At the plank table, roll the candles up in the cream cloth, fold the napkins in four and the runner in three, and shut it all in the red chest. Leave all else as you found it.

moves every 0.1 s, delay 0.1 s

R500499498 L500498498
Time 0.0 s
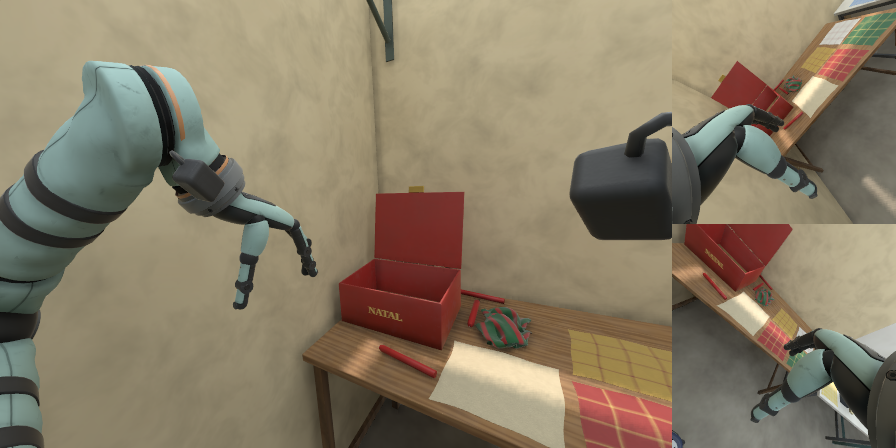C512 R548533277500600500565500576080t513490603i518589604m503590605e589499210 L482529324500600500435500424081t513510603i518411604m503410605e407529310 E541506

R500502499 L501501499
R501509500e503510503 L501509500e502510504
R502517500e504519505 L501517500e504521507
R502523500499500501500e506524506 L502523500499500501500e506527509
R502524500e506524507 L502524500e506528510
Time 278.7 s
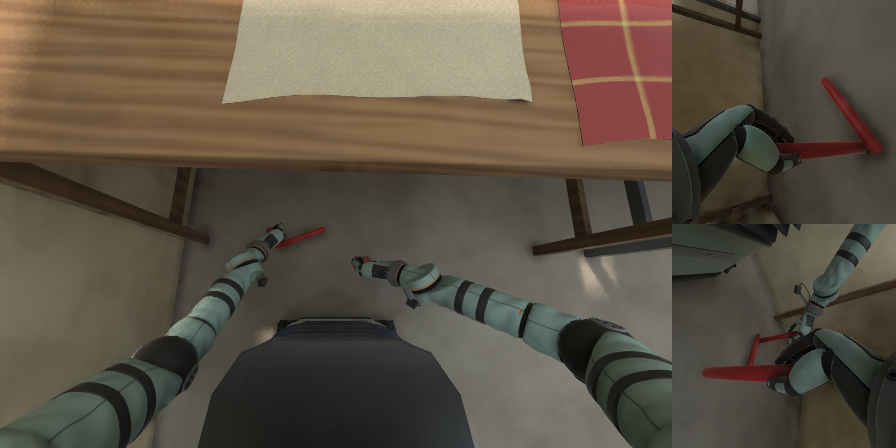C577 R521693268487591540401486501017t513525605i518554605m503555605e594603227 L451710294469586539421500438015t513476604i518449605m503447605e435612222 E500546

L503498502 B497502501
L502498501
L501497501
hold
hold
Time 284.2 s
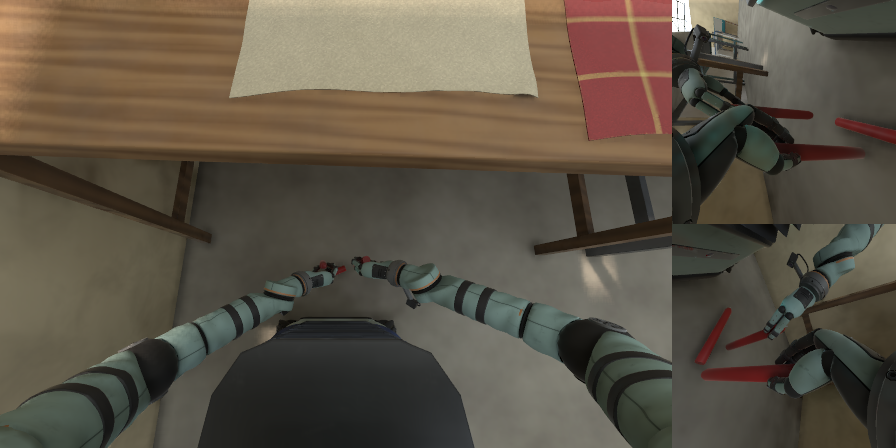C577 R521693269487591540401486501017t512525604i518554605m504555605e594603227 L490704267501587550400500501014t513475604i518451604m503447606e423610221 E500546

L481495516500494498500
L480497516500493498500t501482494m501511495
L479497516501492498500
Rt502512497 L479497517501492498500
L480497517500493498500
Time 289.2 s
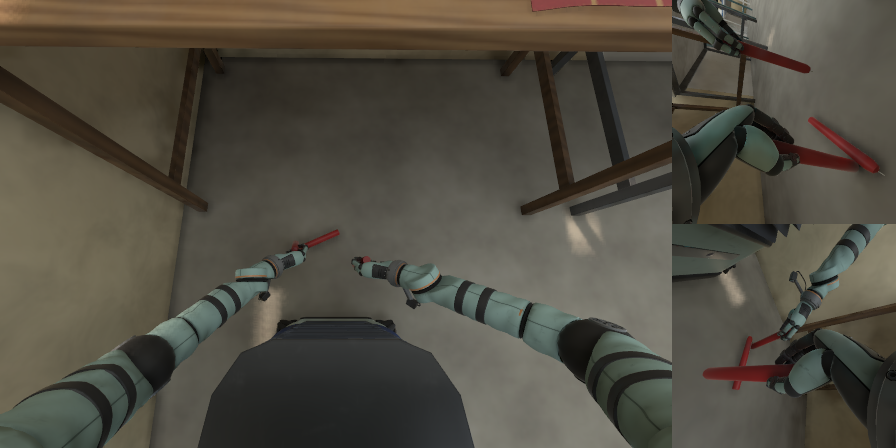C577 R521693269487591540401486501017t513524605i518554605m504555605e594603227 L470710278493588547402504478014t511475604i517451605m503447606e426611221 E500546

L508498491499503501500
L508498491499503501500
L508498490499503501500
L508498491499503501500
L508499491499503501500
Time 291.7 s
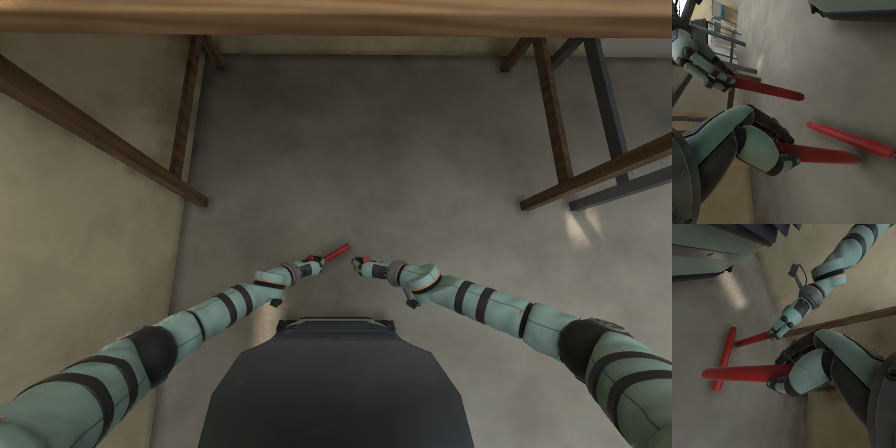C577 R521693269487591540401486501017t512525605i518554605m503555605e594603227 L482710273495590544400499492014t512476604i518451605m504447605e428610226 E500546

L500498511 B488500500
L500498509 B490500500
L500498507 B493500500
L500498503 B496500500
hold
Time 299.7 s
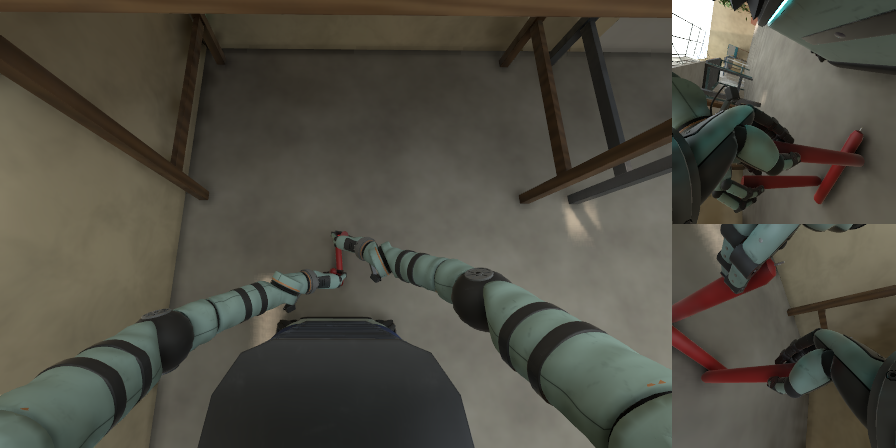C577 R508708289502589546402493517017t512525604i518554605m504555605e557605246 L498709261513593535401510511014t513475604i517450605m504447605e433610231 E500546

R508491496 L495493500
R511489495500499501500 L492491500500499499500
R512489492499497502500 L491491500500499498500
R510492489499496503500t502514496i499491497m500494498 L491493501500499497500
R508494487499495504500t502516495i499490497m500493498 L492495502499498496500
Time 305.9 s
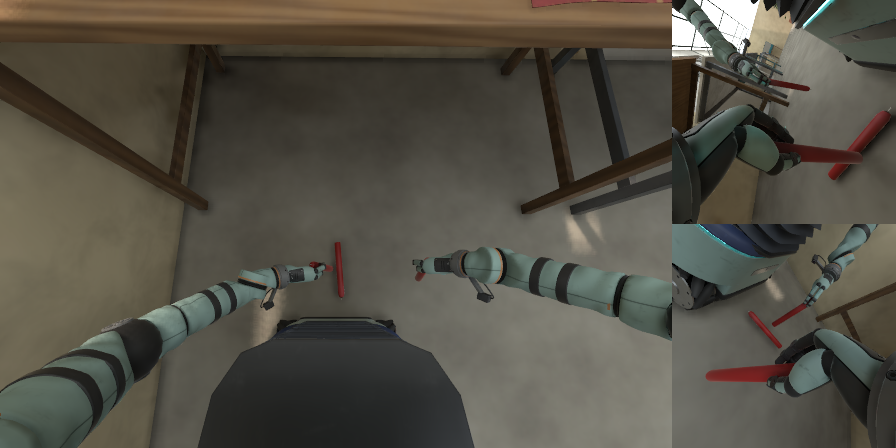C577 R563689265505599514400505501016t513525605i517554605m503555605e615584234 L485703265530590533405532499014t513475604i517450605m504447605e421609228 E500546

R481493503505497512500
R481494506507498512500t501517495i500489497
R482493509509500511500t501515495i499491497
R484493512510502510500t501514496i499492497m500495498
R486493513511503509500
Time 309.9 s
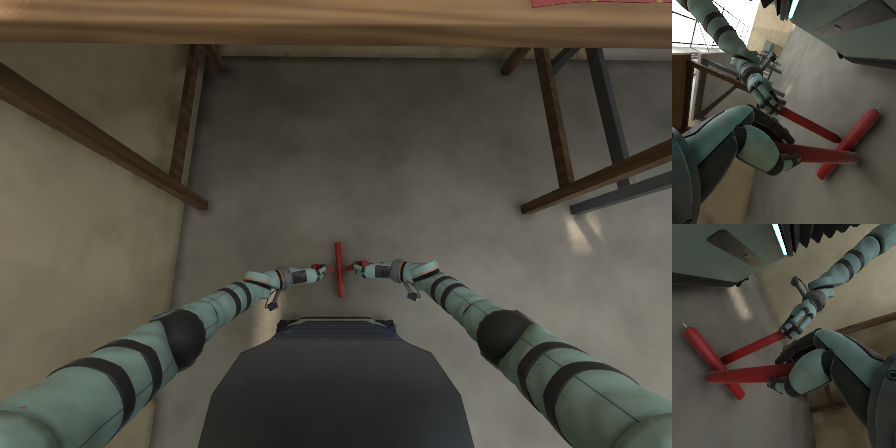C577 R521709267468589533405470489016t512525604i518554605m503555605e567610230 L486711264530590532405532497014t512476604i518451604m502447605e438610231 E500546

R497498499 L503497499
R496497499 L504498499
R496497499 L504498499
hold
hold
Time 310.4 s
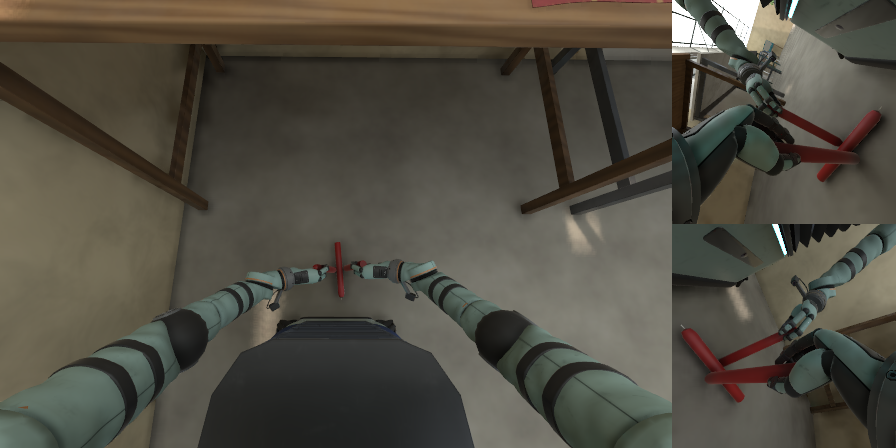C577 R519709267468589533405470489016t512525604i518554605m503555605e566610230 L488711264530590532405532497014t512476604i518451604m502447605e439610231 E500546

hold
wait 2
R500497499 L500496499
hold
R500497499
hold
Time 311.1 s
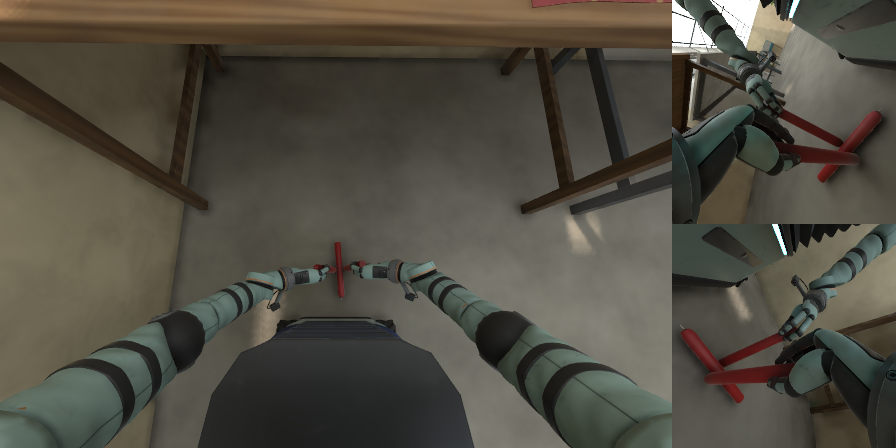C577 R519709267468589533405470489016t512525604i518554605m503555605e567610230 L488711264530590532405532497014t512476604i518451604m502447605e437610231 E500546

hold
R498497499 L502497500
R496497499 L504497500
R495497499 L504497500
R495497499 L504497500
R495497499 L505497500500500499500
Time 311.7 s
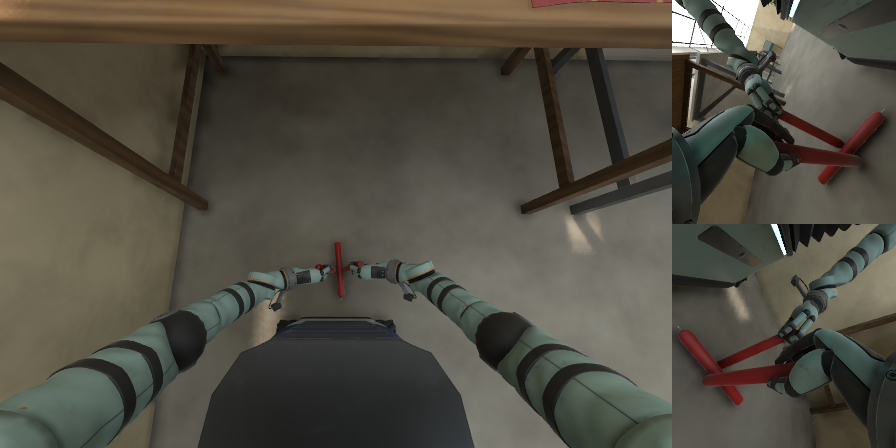C577 R518709267468589533405470489016t512525604i518554605m503555605e566610229 L489711264530590532405532497014t512476604i518451604m502447605e438610231 E500546

R495497499 L505497500
R495497499 L504497500
R495497499 L503497500
R495497499 L504496500
R495496499 L504496500
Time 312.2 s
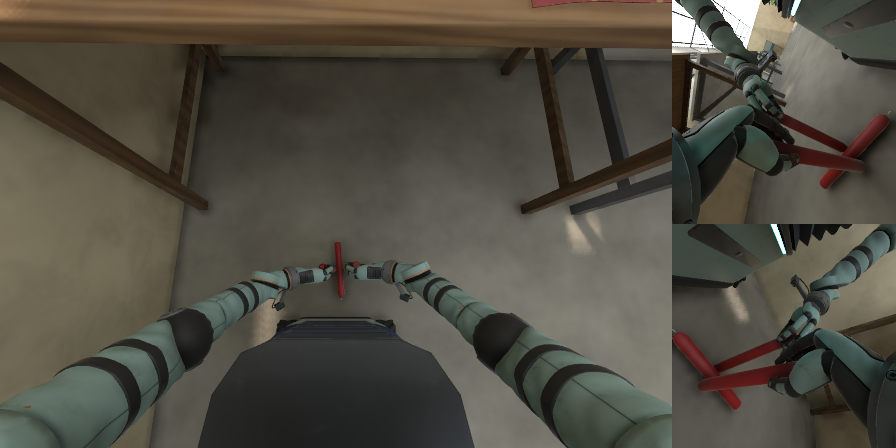C577 R515709267468589533405470489017t511525604i518554605m503555606e565611229 L492711264530590531406533497014t511475604i518451604m502446605e441610232 E500546

R495496499 L504497500
R495497499500500501500t503515495i499490496m501492496 L504497500
Rt504517495i499489496m501491496 L503496499
Rt505519494i499487495
L500497499
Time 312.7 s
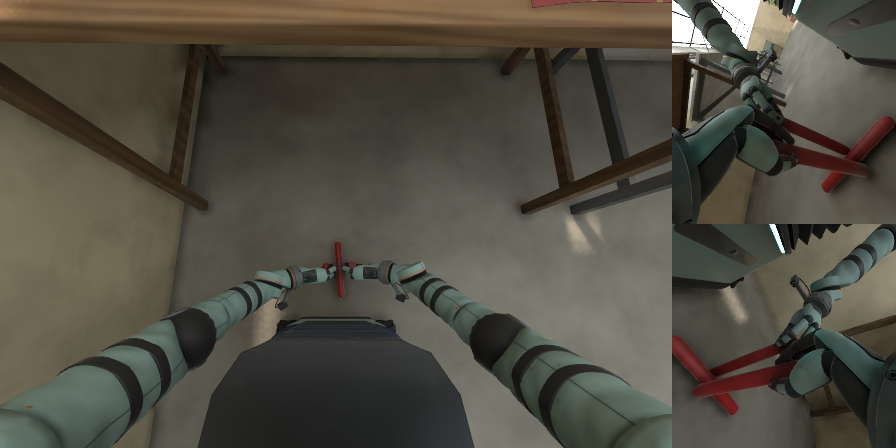C577 R513709266468589533405470489016t511525604i517554605m504556606e564611229 L493710264530590531405532497014t510475603i518452604m502446605e441610231 E500546

hold
hold
R500495500 L500495500
R500493500 L500493500t503482494i499504499m502515493
R500492499 L500492499
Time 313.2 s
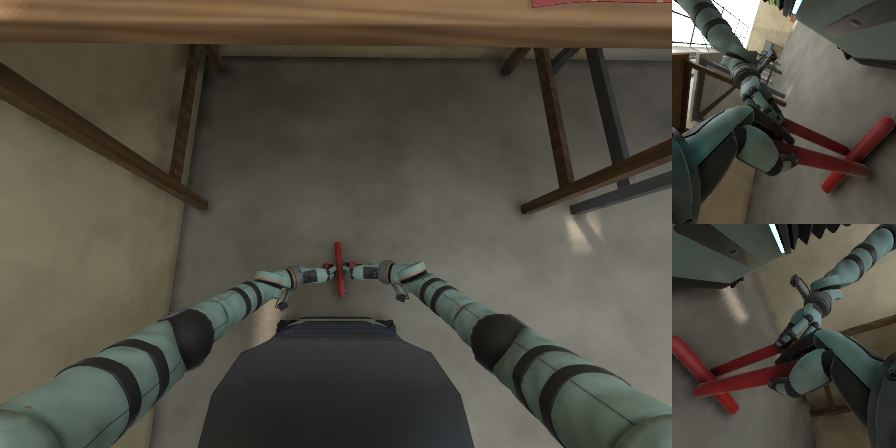C577 R513708266468589533405470489016t511526604i517554605m504556606e566611228 L494710265530590531405532497014t510475603i518452604m502446606e438610231 E500546

R499492499 L500492499
R500493499 L499493499500500499500
R500493499 L500493499
R500492500 L500492500
R500492500 L500492500t504482494i500505498
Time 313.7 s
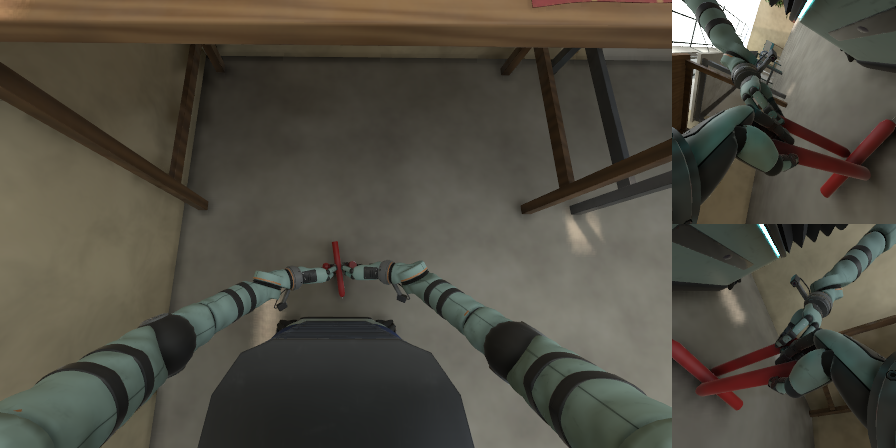C577 R513705266468589533405470489016t511526604i517554605m504556606e571611225 L494707264530590531405532497014t510475603i517451605m503445606e432610229 E500546

R500493499 L500493499
R500494499 L501493499
R500494500t503513496i500492497m500494497 L500494500
R500493500 L500494500
L500495500
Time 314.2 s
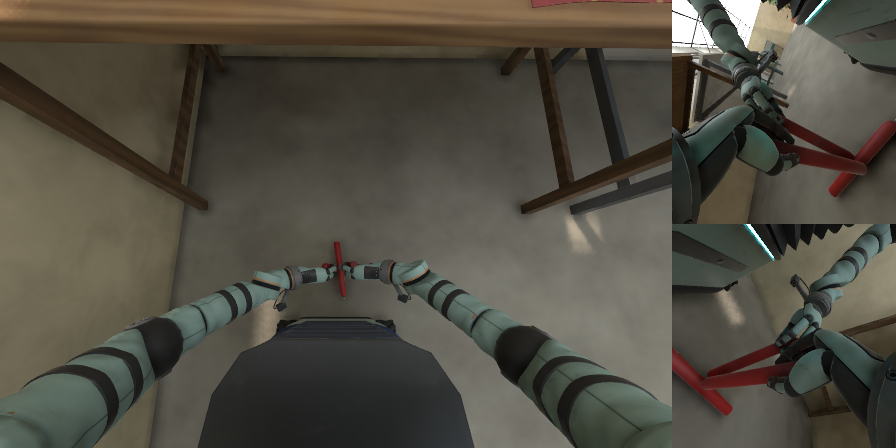C577 R513703266468589533405470489016t513525604i517554605m503555605e575610224 L494705264530590531406533497014t511475604i518451604m503446606e428610228 E500546

hold
hold
hold
hold
Lt504482494
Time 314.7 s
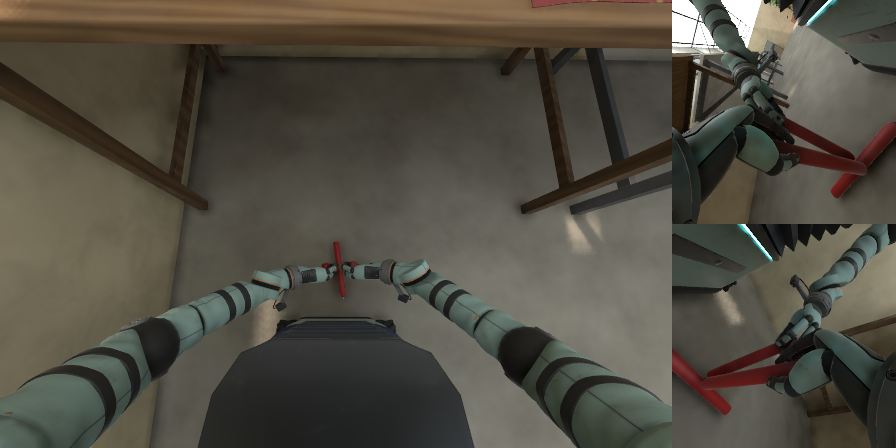C577 R513702266468589533405470489016t514525604i518554605m503555605e575610224 L494704265530590531406533497014t511475604i518451604m503446606e428610228 E500546

L500499500
hold
hold
hold
R502497500t501513496 L497497500
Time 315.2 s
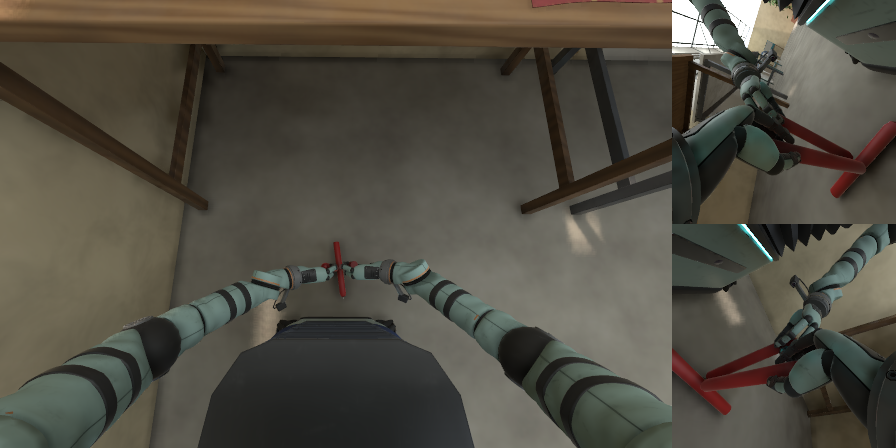C577 R513702266468589533405470489016t514525604i518554605m503555605e575610224 L494704265530590531406533497014t513475604i518451605m503447606e428610228 E500546

R504497501500501501500 L493497502500501500500
R506497501500502501500 L490497503499502499500
R507497501500502501500 L489497503499503499500
R507497501499502501500 L489497503500503499500
R507497501499502500500 L488497503500502499500t499482494m501513493
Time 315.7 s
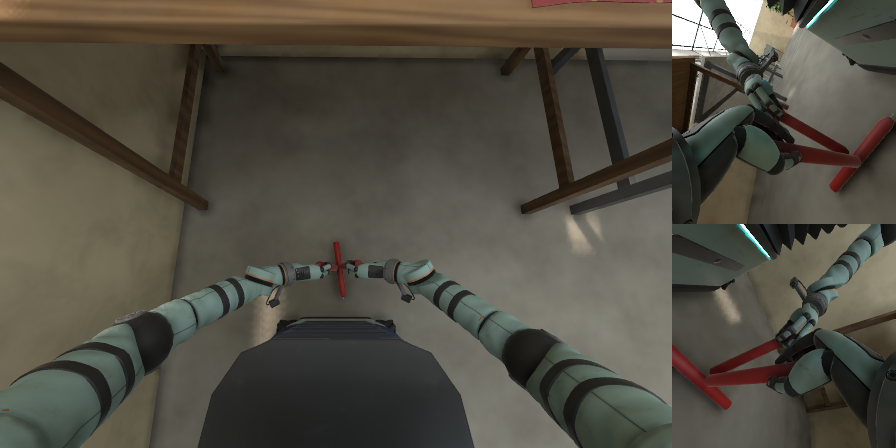C577 R516702267468589533405469492016t513525604i518554604m503554605e577610223 L488704266532590529406534500013t515475604i518451605m503448605e425609231 E500546

R507497502500502500500 L489496503499502499500
R507497502500502501500 L489497504499502499500
R507497502500502501500 L489497504499502500500
R507496502500502500500 L489497503500502500500
R505496501t500513496m501494498 L491497502500502500500
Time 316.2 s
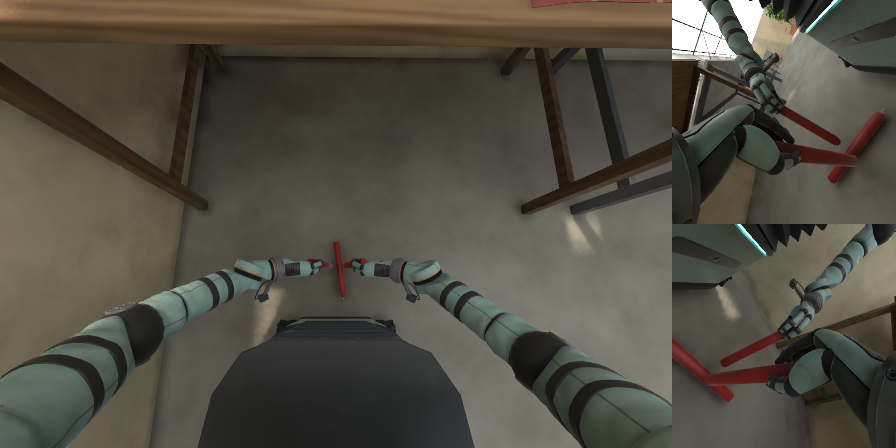C577 R520701268469589534405468496016t514525604i518554604m503554605e580609222 L482703268534590527406535503013t515475604i518451605m503448605e422607234 E500546

R504498500 L494497501
hold
R501498500 L499498500
Lt498481493
hold
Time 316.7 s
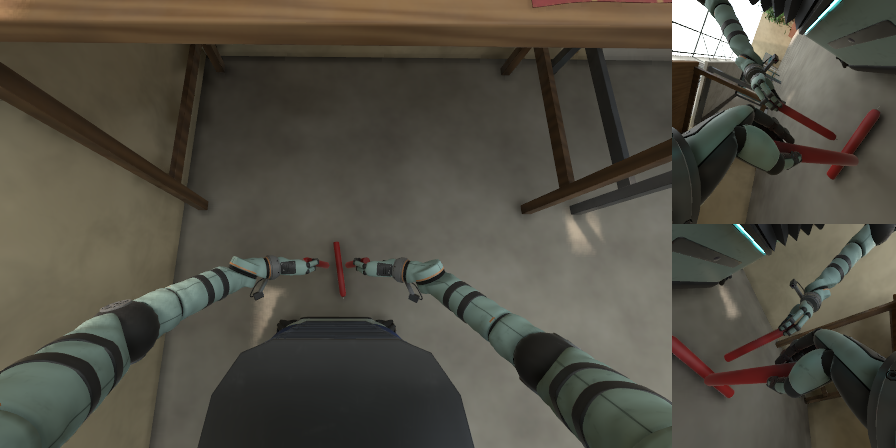C577 R521701269469589534405468496016t513525604i518554604m504554605e580609222 L481703269534590526406535504013t514475604i518451604m503448605e421607235 E500546

B499499501
B492495506
B481486515
B470477524
L501496499 B463472530
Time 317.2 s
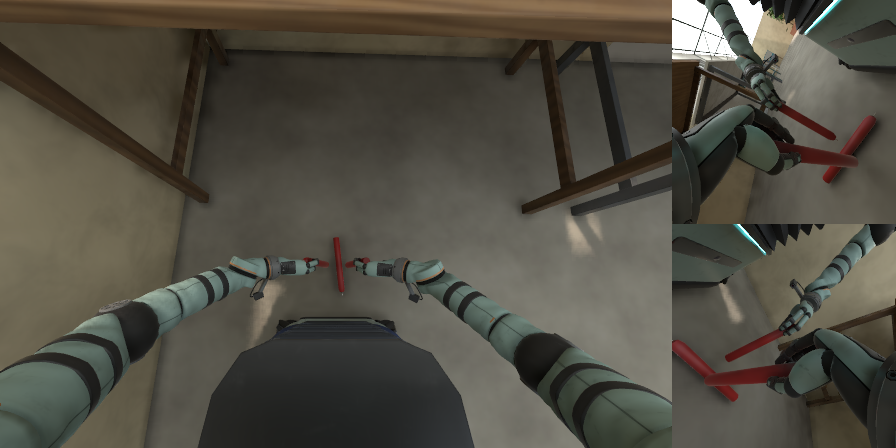C577 R522700268469589534405468496016t513525604i518554604m504554605e581609221 L481703268535590526406535504013t514475604i518451604m503447605e421606234 E500546

B462471531
Lt498482494 B467475527
B477483518
B490493508
hold
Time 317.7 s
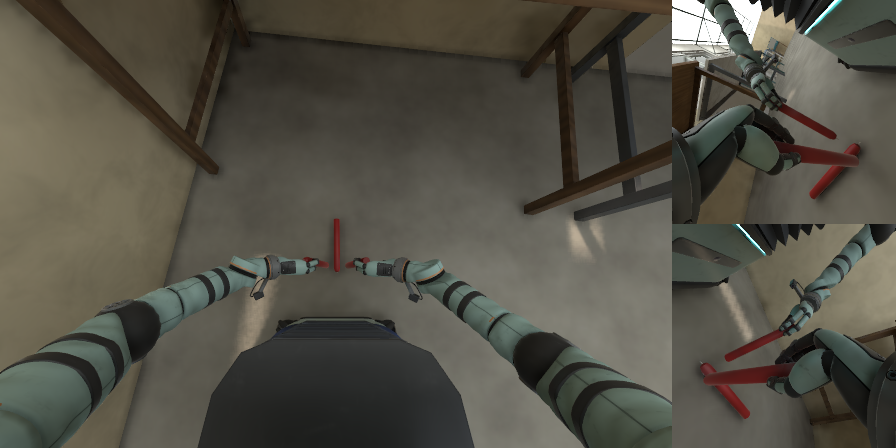C577 R521701270469589534405468496016t513525604i518554604m504554605e579610223 L480703270534590526406534504014t513476604i518451604m503447605e420607236 E500546

hold
hold
hold
hold
hold
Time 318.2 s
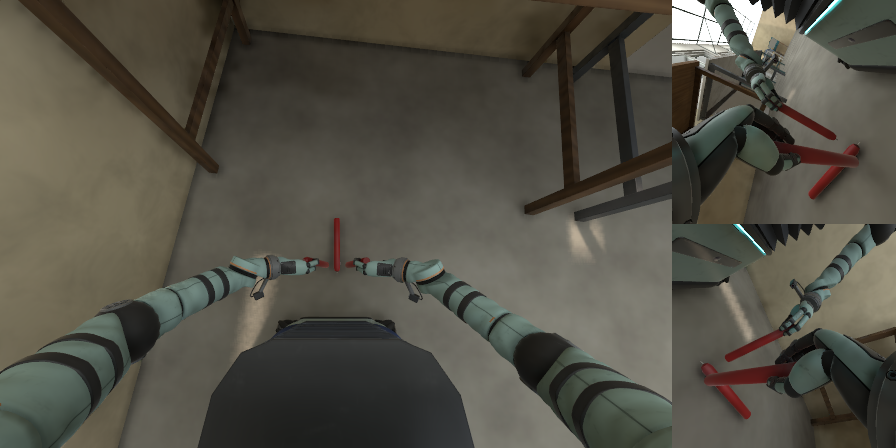C577 R521701269469589534405468496016t513525604i518554604m504554605e580609222 L481703269534590526406534504014t512476604i518452604m503447605e421607235 E500546

R498500498501500500500 L502500498501500501500
R497503496502500499500 L505502496502500502500
R496505495503499498500 L506504495502500502500
R495506495503499499500 L507504495503500502500
R495506495503500499500t499513497 L508505494503500503500
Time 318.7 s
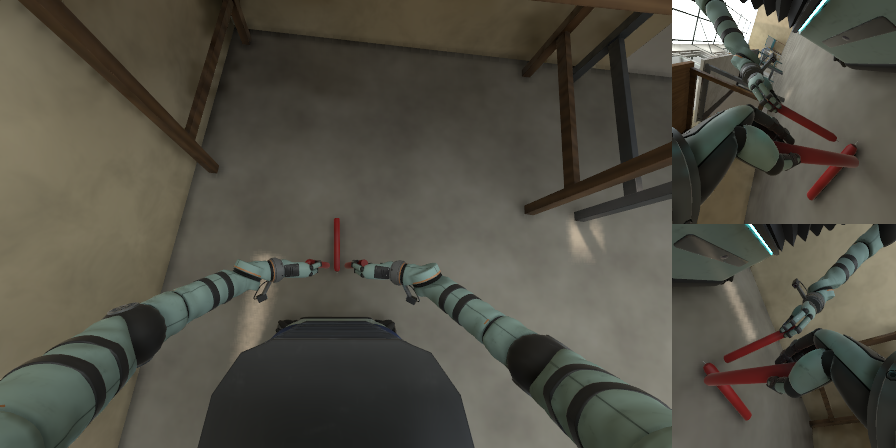C577 R520704267470588537405470494016t513525604i518554604m504554605e576610221 L483705267532590529405532505014t512476604i518452604m503447605e424608233 E500546

R495506495503500499500 L507506494503500503500
R497508497t499513496 L506507496502499502500
R497508499t501515496 L503508499
R498506499 L502506500
R499503499t502517494i499491497m500493497 L501504499
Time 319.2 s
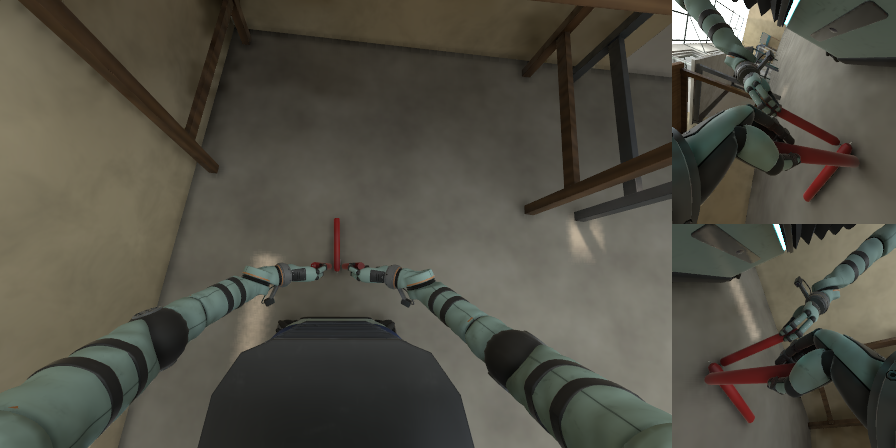C577 R518708266471587539405471493016t512525605i518553604m504554605e568611223 L486710265529590532404529505014t512476604i518452604m503447605e433610232 E500546

Rt501514496i499493498m500494498
R500499500
hold
hold
L502498500t500481493m501512494
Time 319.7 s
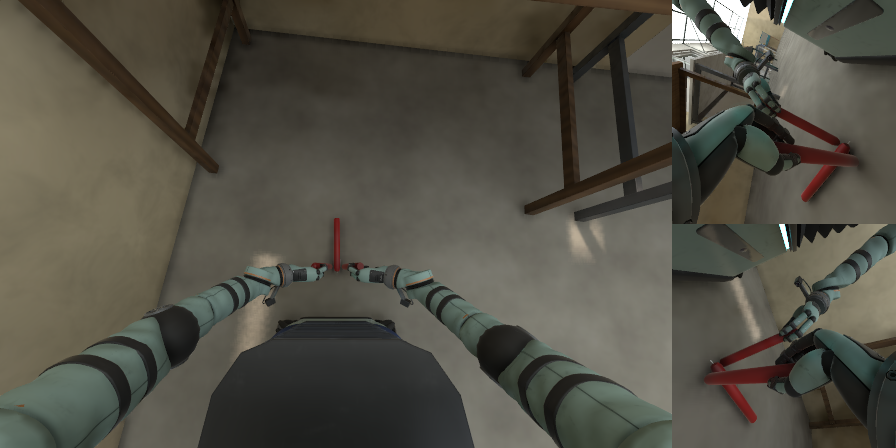C577 R518709266471587539405471493017t512525605i517554604m503555605e567611224 L486711265529590532404528505014t512476604i518452604m503447605e435610233 E500546

R499497500 L503498500
L503498500
L503497500
L503497500
R500498500
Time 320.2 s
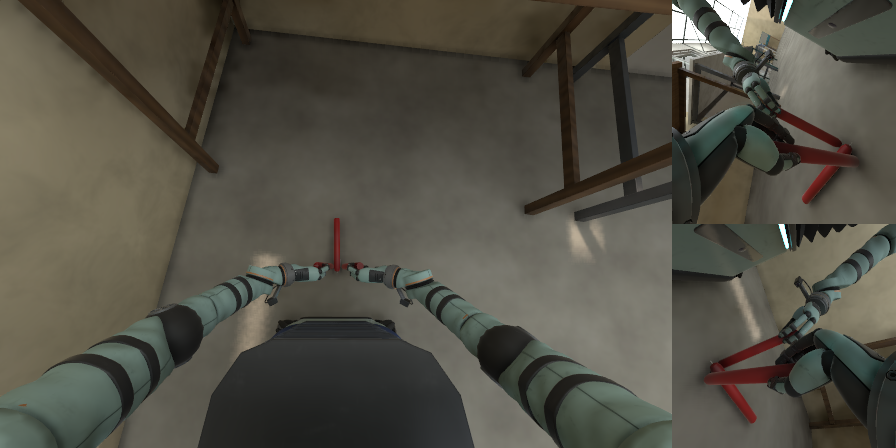C577 R517709266471587539405471493017t512525605i517554604m503555605e567611224 L488711266529590532404528505013t512475604i518452604m503447605e437610233 E500546

hold
hold
hold
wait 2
L500497499
hold
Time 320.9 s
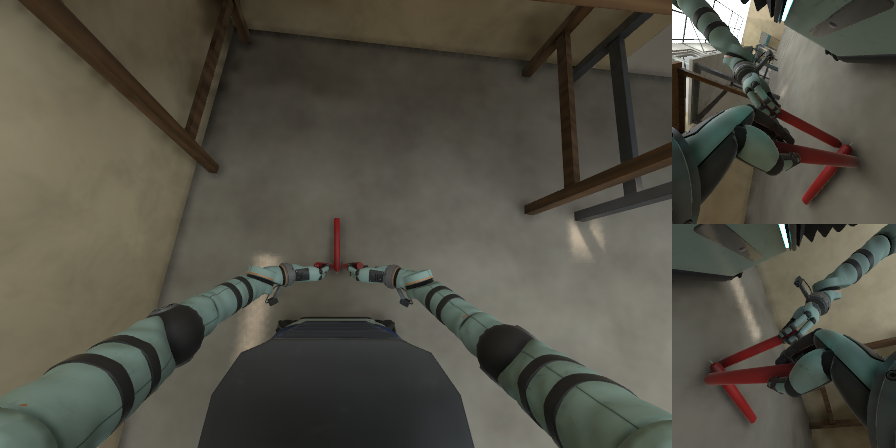C577 R517709266471587539405471493017t512525605i517554604m503555605e567611225 L488711266529590532404528505013t512475604i518452604m503447605e437610233 E500546

hold
hold
R498498499 L501497500
R496497499 L503497500
R495497500 L504497499
R495497500t502514496 L504497499
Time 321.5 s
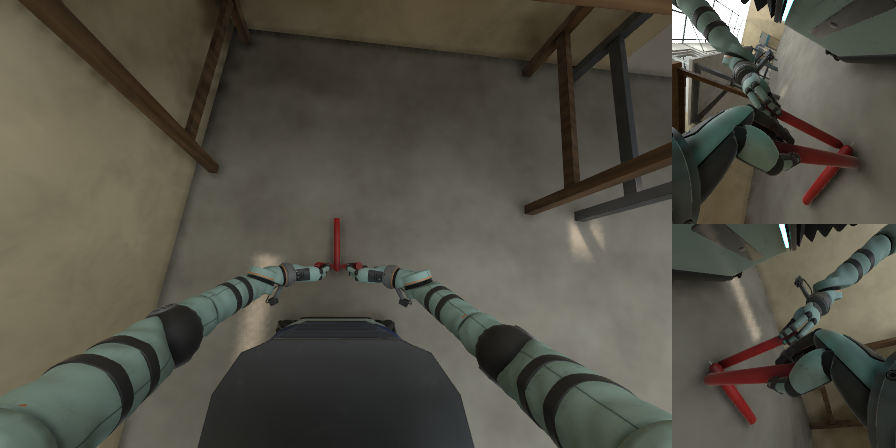C577 R516709266471587539405471493017t512525605i517554604m503555605e566611224 L489711266529590532404528505014t512475604i518452604m503447605e437610233 E500546

R495497500 L504497500
R496498499 L504497500
R496498499 L504497499
R495497500 L504497499
R495497500 L504497500
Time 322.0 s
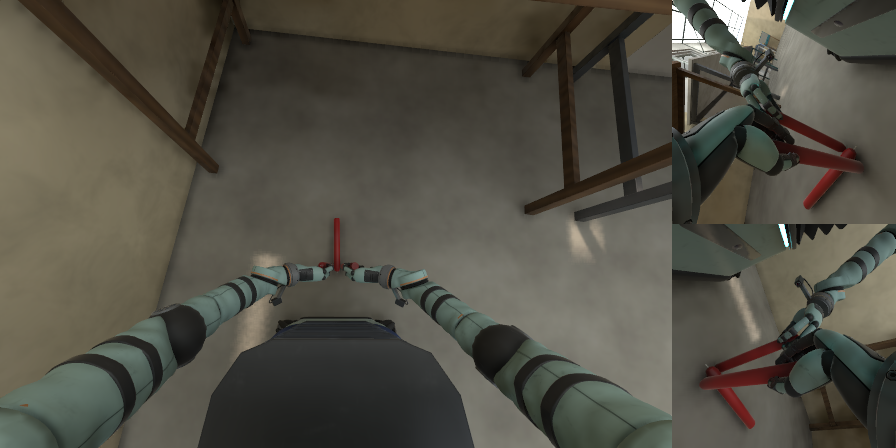C577 R514709266471587539404471493017t512525605i517554605m503555605e565611225 L491711266528590532404528505014t511475604i518452604m503446605e438610233 E500546

R495497499 L503497500
Lt503482493m501514493
Rt503514496i500492498m501492497 L501498499
Rt504516495i500490497m501491496
Rt504518494i499489497
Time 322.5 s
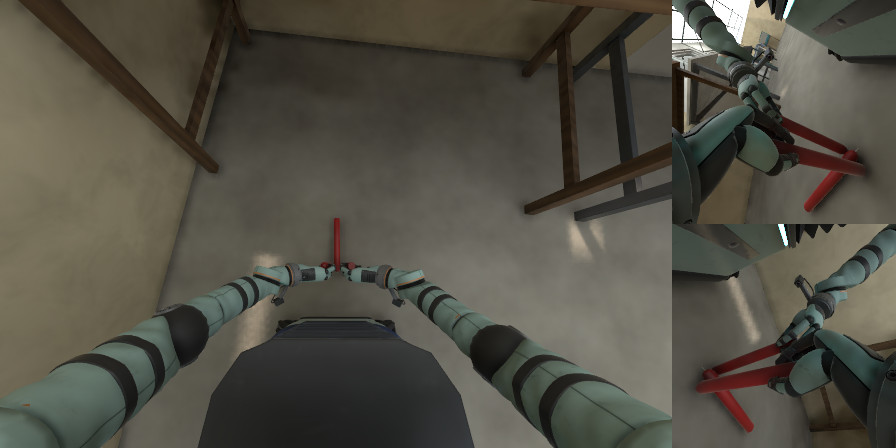C577 R512709266471587539404471493017t512525605i518554605m503555606e564611224 L492711266528590532404528505014t511475603i518451604m503446605e440610233 E500546

Rt503513496i499492497m500493496 L500496500
R500496500t503514496m500492496 L500495500
R500494500t502513496 L500494499
R500494499t502514496 L500494499
R500494500t503516495i499490497 L500494500
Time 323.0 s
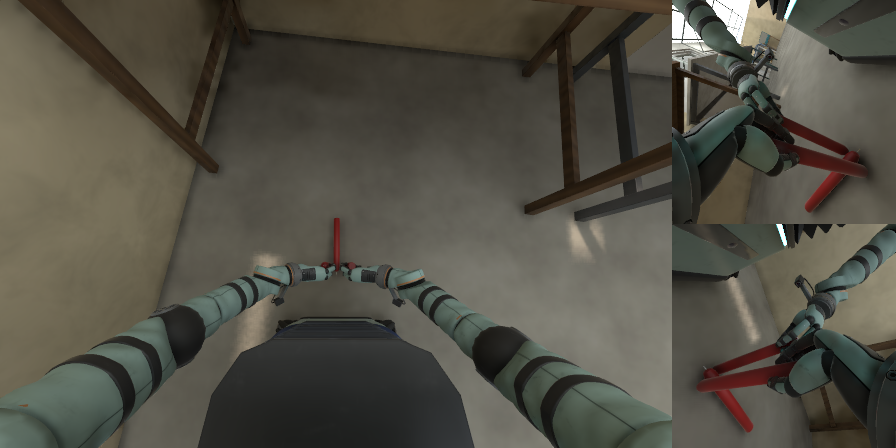C577 R512708266471587539404471494017t512525604i517554605m503555605e566611223 L492710266528591532404528505014t511475603i518451604m503446605e436610232 E500546

R500494501t503519494i499489496m501491496 L500494500500501499500
R500494500t503519493 L500494500
R500494499 L500494500t503482494i499506498m501515493
R500494500 L500494500
R500495500 L500494500
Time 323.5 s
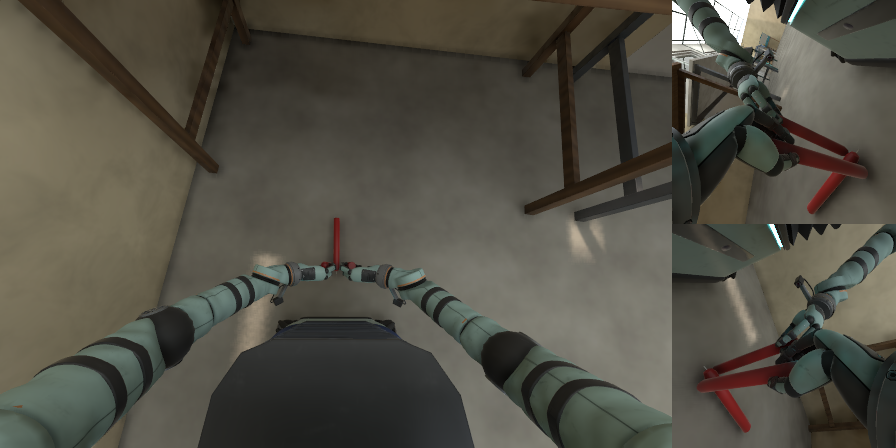C577 R512706266471587539404472493016t512525604i517554605m504555605e569611222 L492708266529590531404528506014t512475603i518451605m504446606e432610232 E500546

R500495500 L500495500
Rt503516495i500490497m501492496 L500496499
Rt503514497i500492498m501492497
Rt502513497m500493497
Lt504482494
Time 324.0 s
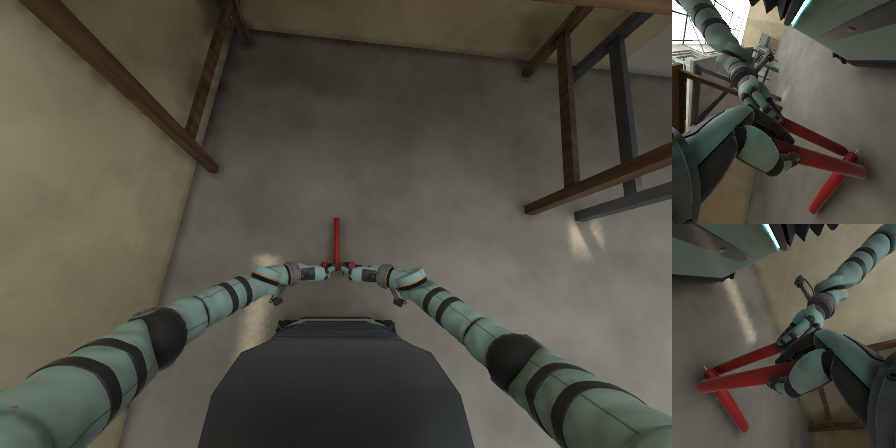C577 R512705266471587539404471493017t513525604i518554605m504555605e570611221 L492707266529590531404528506014t512475603i518451605m504446606e431610232 E500546

R500497499t502513496 L500497500
R500495499 L500495499501500499500
R500494498502500500500t503514495 L500494498502500499500
R500491497503500501500t503516495i499490497m501491496 L500491497503500500500
R500488496504500501500t503518494i499489496 L500488497504500500500
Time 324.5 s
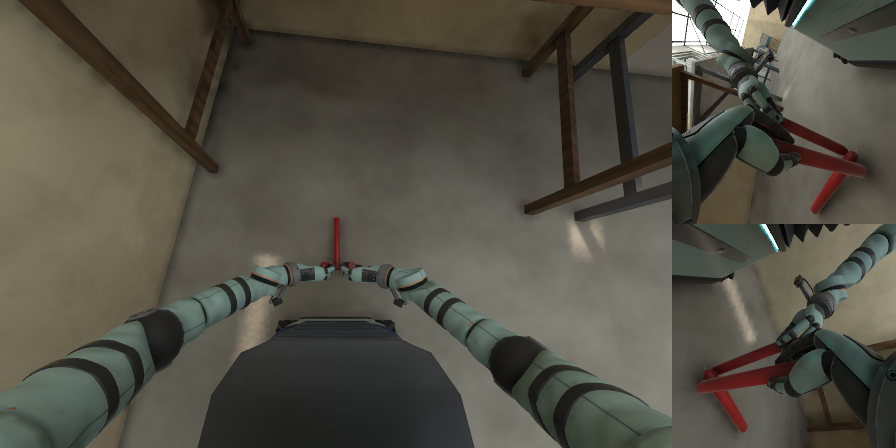C577 R512704266471587541404472493017t513525604i518554605m503555605e573611219 L492705265529590533404529506014t513475603i518451605m504446605e427609230 E500546

R499486496505499501500t502519494i499488496m501490496 L500486496505500499500
R500485496505500500500 L500485496505500499500
R500484496506500501500 L500484496505500499500
R500484497506500501500 L500485497506500499500
R499485497506500501500 L501485498506500500500
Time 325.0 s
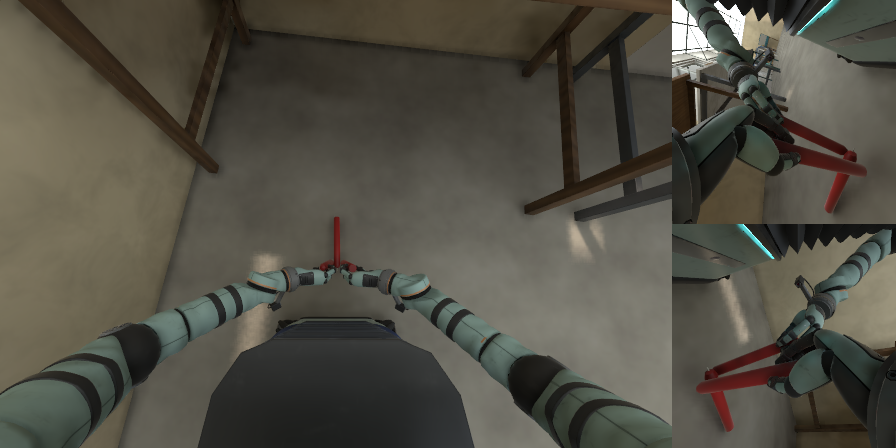C577 R512696264471582549404472490016t512525604i517554605m504555605e579610211 L492698264529586541404528509014t513475603i518451605m504446605e419609224 E500546

R500486498506500501500 L500485499506500500500
R501486499506500500500t502516495i500490497m500492496 L500486499506500499500
R500486499505500500500t502514496i500492497m500493497 L500487499506500499500
R500487500506500501500t502516495i499490497m500492497 L500488500506500500500
R500488501506500501500t502518494i499489496m501492496 L500488501506500500500
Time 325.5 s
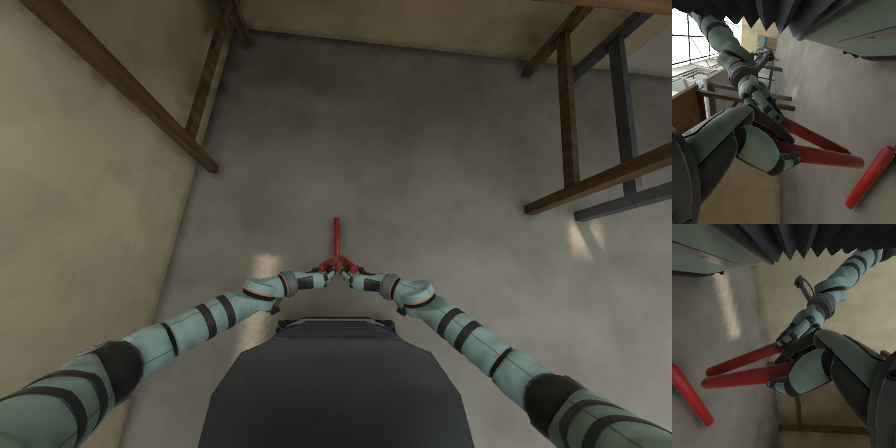C577 R512689264471577557404473487016t513525605i518554605m503554605e582609205 L492691264529581550404527512014t514475604i518451605m504447605e414608218 E500546

R500488502506500500500t501519493m501491496 L500488502506500499500
R500489501506500500500t501517494i500490496m501492496 L500489502505500500500
R500490502505500500500t501519493i499489496 L500490503505500500500
R500492502504500500500 L500492502504500499500
R500494501503500501500t500513496i499493498m500494497 L500494501503500500500
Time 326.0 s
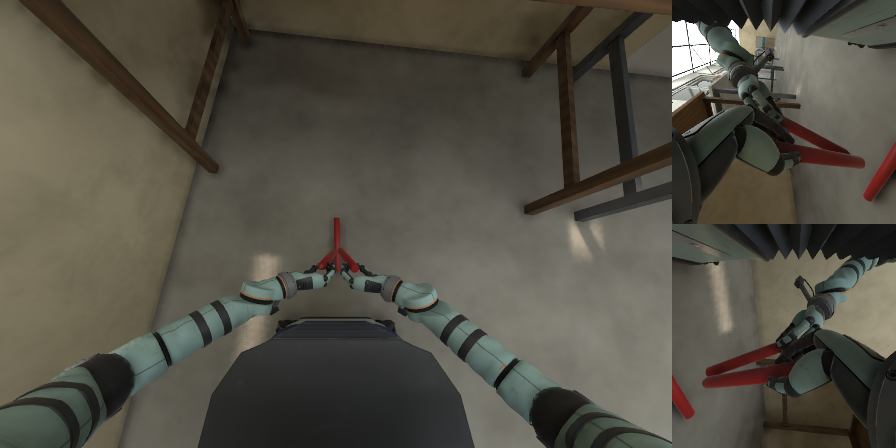C577 R512684265471571564404475485016t513525604i517553604m504554605e583608202 L492686266529576558404526515014t514475604i518451605m504447605e413607215 E500546

R500496501502500501500 L500495501503500500500
R500497500501500500500
hold
hold
hold
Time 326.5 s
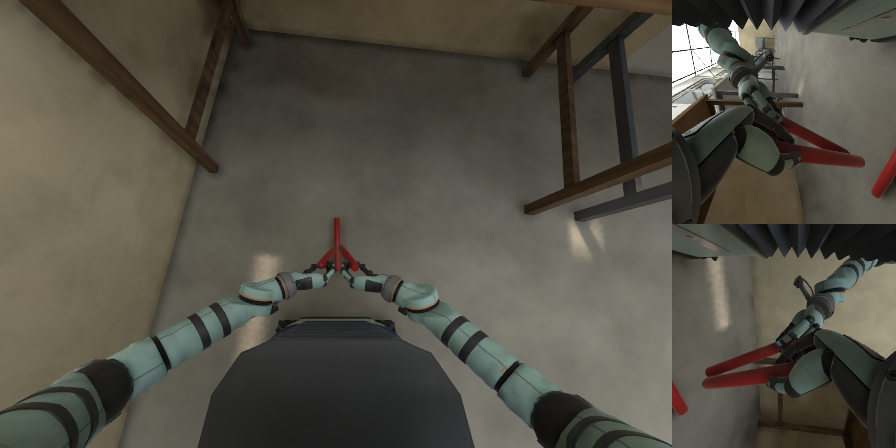C577 R512683266471569566404475484016t513525604i517554605m503554605e583608201 L492685266529574560404525515014t514475604i518451605m504447605e413607214 E500546

hold
R499499500 Lt500482494i499505498
L500499500
hold
L500499500500500500500
hold
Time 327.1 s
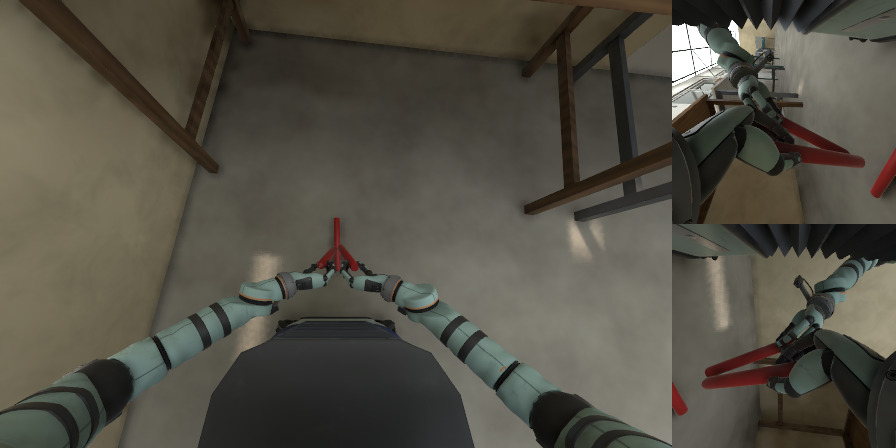C577 R512683266471569566404475484016t513525604i517554605m503555605e583608201 L492685266529574560404525515014t514476604i517451604m504447605e413607214 E500546

hold
R507500500t501516495i500491497m501493497 L495500499t501478492i500507497m500514492
R513503500 L488502499t501477492i500508497
R516505500 L484504500
R517506500499500500500i499491497 L483506500499500500500
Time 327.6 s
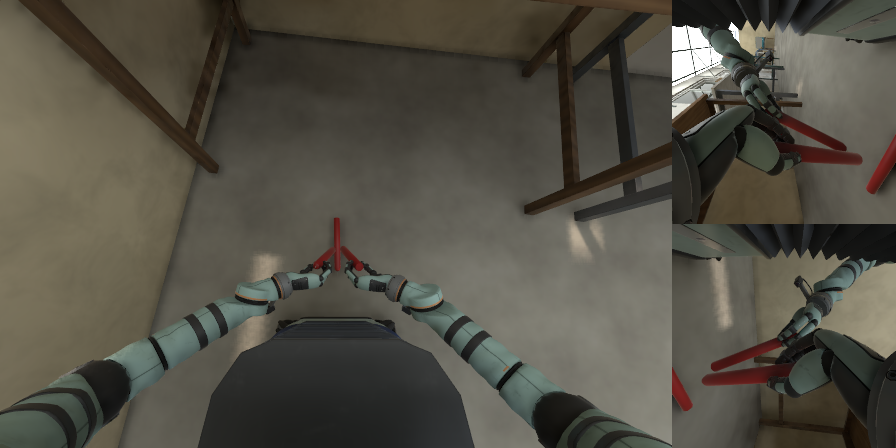C577 R517685266471569566405475484016t513525604i518553604m503554605e584608201 L487687266529574560404525515013t514475604i518452604m504447605e412607214 E500546

R512508501496500500500 L488508499496500500500
R506510501493500500500 L493509500494500500500
R503511501492500500500t500517495 L497510501492500500500
R501510502492500500500t501519494i500489497m501492497 L499511501491500500500
R501510501491500500500t501522492i500488495m501491496 L499511501492499500500
